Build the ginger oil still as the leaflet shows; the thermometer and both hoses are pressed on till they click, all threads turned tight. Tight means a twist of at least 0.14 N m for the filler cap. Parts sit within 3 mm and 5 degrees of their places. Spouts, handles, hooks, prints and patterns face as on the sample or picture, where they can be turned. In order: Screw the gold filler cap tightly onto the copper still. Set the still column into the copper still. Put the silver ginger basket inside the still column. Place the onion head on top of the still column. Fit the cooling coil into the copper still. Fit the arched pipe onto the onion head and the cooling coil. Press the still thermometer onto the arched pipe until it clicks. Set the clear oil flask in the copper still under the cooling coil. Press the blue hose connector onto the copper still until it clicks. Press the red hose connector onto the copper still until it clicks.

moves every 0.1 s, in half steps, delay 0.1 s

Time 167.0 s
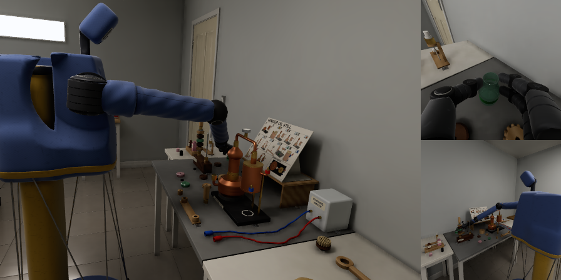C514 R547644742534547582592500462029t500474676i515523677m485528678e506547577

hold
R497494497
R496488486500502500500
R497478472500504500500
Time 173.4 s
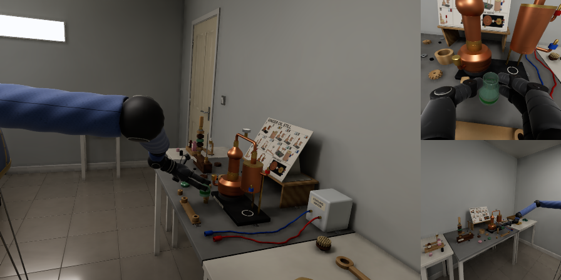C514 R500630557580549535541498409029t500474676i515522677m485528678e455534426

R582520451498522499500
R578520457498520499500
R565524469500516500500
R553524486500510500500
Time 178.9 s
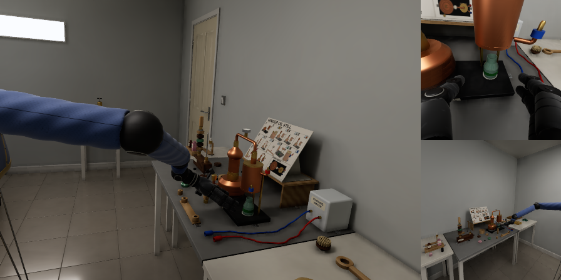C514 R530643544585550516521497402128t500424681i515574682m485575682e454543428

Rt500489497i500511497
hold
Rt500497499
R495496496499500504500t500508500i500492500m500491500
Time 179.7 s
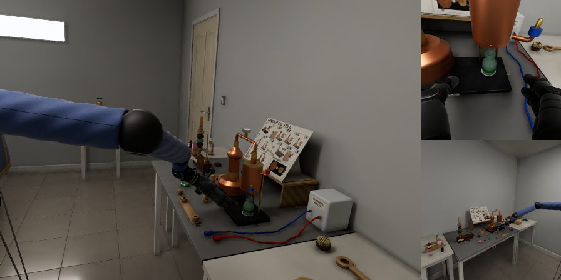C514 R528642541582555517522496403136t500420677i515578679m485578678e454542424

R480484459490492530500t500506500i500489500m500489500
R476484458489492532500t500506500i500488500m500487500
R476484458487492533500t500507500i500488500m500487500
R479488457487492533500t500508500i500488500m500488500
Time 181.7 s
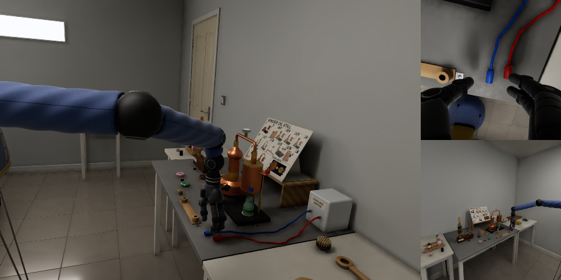C514 R509652504500600500548500412071t500452676i515546678m485546678e455530417

hold
R491506514500504500500
R485514525500510500500
R485524527500512500500e499500540
R489528521500510500500
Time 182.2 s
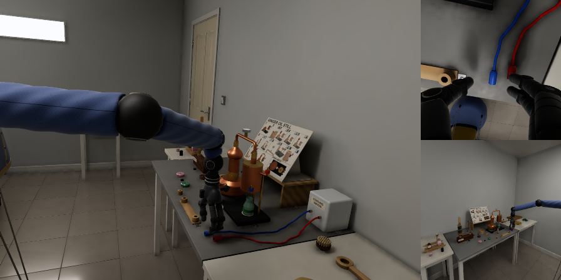C514 R508654507500600500545500411072t500452677i515546678m485546678e455532419

R493528515500506500500
R493532502
R504516487
R510508476
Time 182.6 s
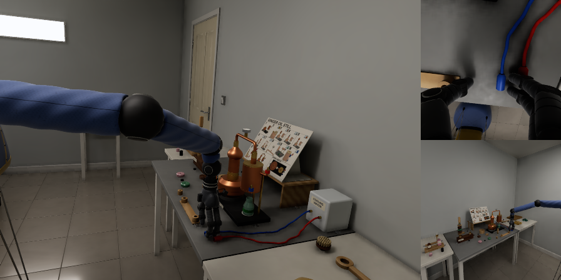C514 R506660510499600500541500409072t500452677i515546678m485546678e455533424

R512504470
R509500473t500504494i500497494m500496494
Rt500509489i500489483m500489483
R497496501t500511484m500489484
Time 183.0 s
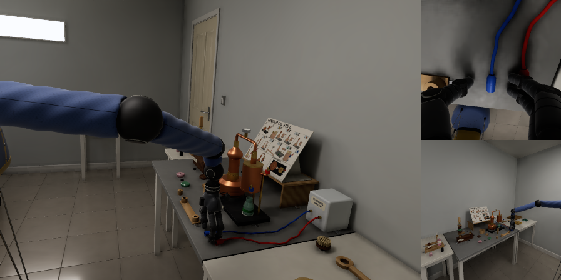C514 R509662505500600500541500409068t500453675i515544676m485544676e455533421

R496492507t500511487i500491489m500490489
Ri500492497m500492497
Rt500504497i500497499m500496499
Rt500503500i500496500m500496500
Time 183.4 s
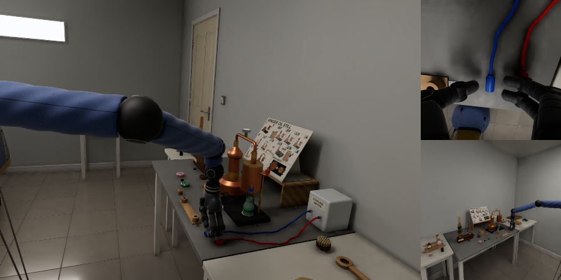C514 R509662505500600500541500409040t500467659i515530660m485530660e455533420

Rt500498504i500498500m500499500
Rt500498503i500495499m500495499
R497498501t500502499i500499500m500499500
R496508501t500507496i500498499m500497499
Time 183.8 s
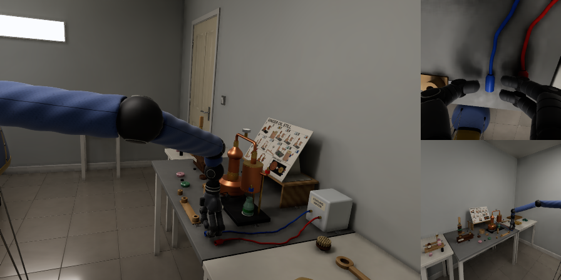C514 R509662505500600500541500409037t500468660i515527660m485527660e455533420

R496520499t500505498i500500501m500500501
R498526499t500504498i500497499m500497499
R497522501t500501500i500501500m500501500
R497510503t500500501i500501500m500501500
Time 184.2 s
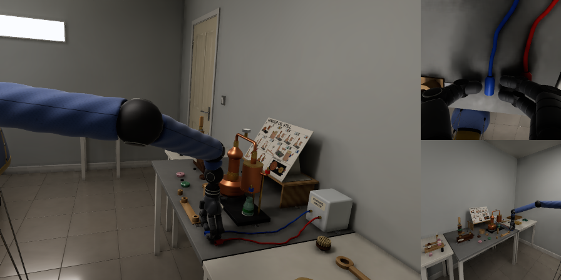C514 R509665504499600500541500409030t500473658i515525660m485525660e455536421

R497500501501500498500
Rt500503501i500497501m500497501
Rt500504500
Rt500505500i500496501m500496501
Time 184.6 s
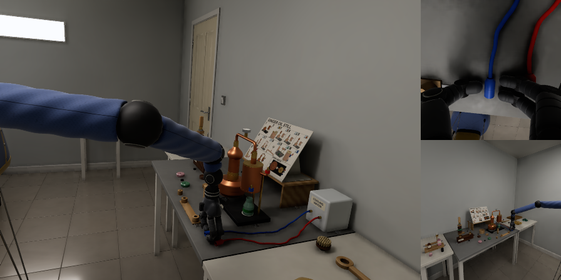C514 R509667505500600500541500409028t500474658i515524659m485524659e455536421

Ri500496501m500496501
Rt500503501i500496501m500496501
Rt500503500i500496500m500496500
Rt500498500i500495500m500501500
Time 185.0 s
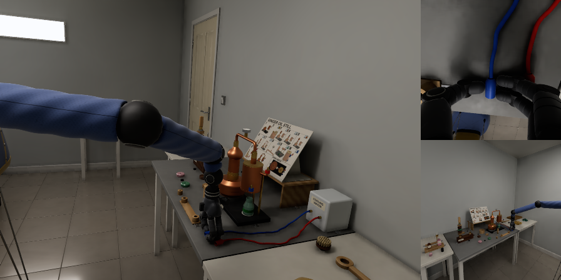C514 R509667504500600500541500409019t500478658i515520660m485520660e455536421

Rt500503498i500497499m500497499
Rt500514492i500489494m500489494
Rt500524485i500483490m500481490
R497498503t500524484i500481489m500480489
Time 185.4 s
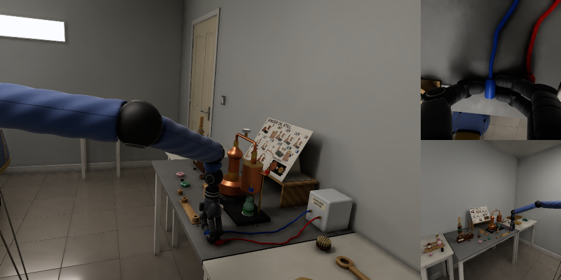C514 R509667504500600500541500409015t500480658i515517659m485517659e455536421

R497482503t500524485i500480490m500480490
R497464501i500479490m500480490
R497448501t500522486i500482492m500483492
R496448499t500520488i500483493m500485494
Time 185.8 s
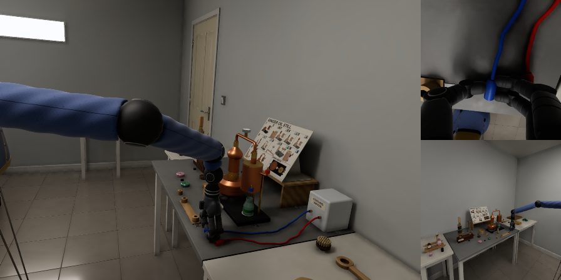C514 R509664505500600500541500409010t500482658i515515658m485514657e455534420

R496466499t500518489i500485493m500486494
Rt500519489i500484493
hold
hold
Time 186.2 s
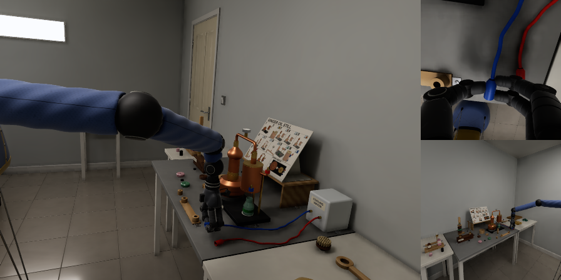C514 R509657504500600500541500409011t500482658i515515659m485515658e455531419

hold
R503488497504498495500
R511480493508494490500
R517470487513492485500t500521486i500483491m500484492
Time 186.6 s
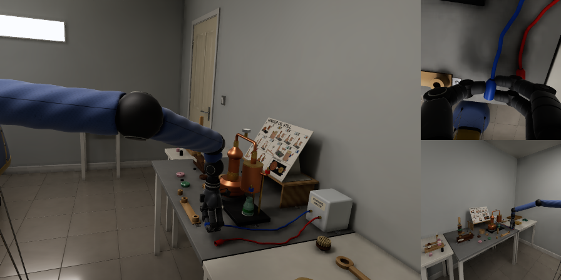C514 R509657504501600501541501409011t500481658i515515659m485514658e455530417

R522462484518488483500t500520488i500484492m500485493
R529454482523486480500t500522486i500482491m500483492
R532452481525484477500t500524483i500480489m500481490
R532452479525484477500t500527481i500478487m500479488
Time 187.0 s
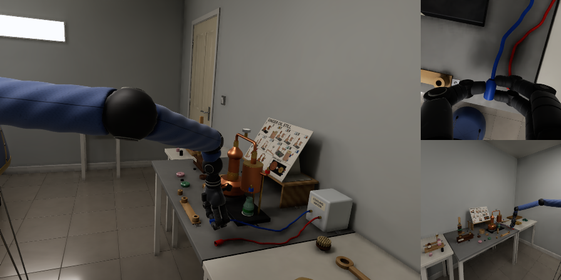C514 R515650501512598514549506413011t500481658i515515659m485514658e454527401

R532452479527484477500
R533454484527484477500
R532454487525484475500
R532452494525484475500
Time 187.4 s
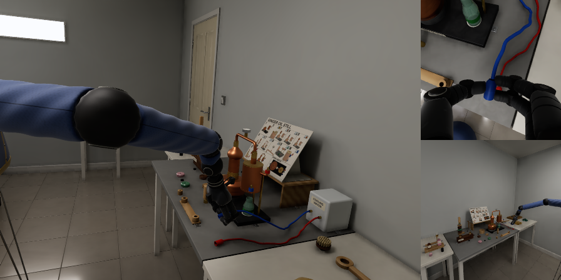C514 R523640498525591533561512421010t500482658i515515659m485514658e449526380

R533452496527484475500
R534454501527484475500
R532454504527484475500
R531454508527484477500
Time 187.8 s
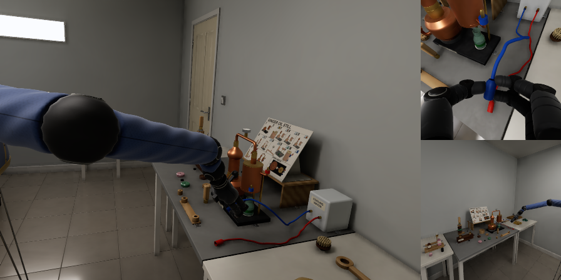C514 R530630497535578552572513432010t500482658i515515659m485514658e444529365

R532454511527484477500
R533452513527484475500e493502483
R533454513527484475500e504468501
R532454513525484475500
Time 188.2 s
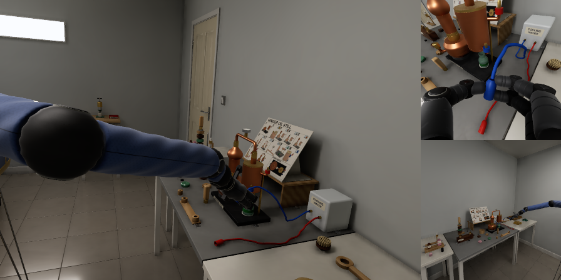C514 R538621500539560570581512443010t500482658i515515659m485514658e441531358

R531452515525484475500e512472527
R527464515527484475500e517488537
R527464522527484475500e521508545
R520476528525484477500e522534547
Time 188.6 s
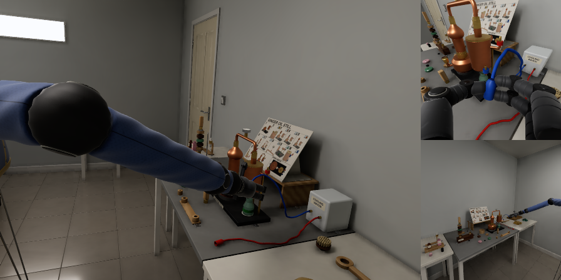C514 R545611503539539584589507456010t500482658i515515659m485514658e443524363

R516478535527484475500e524552554
R508490540527484475500e523568563
R505494548527486475500e521582568
R504498552524486479500
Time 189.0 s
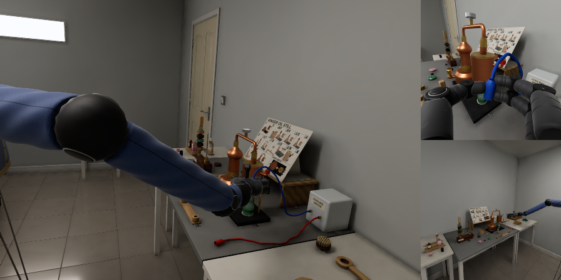C514 R549607509533519592594499466010t500482658i515515659m485514658e447530373

R501506553522488480500
R505508554518492485500
R505514554511496491500
R507512549
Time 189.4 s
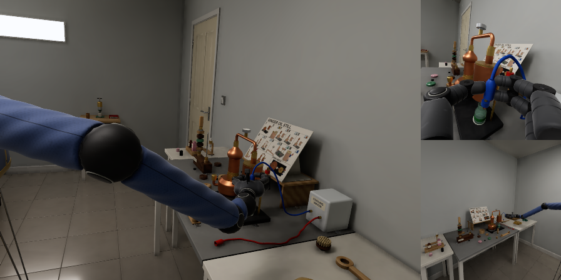C514 R551607521524499597596489476010t500482658i515515659m485514658e450546387

R504510537503500499500
R501504522
R499500510
hold
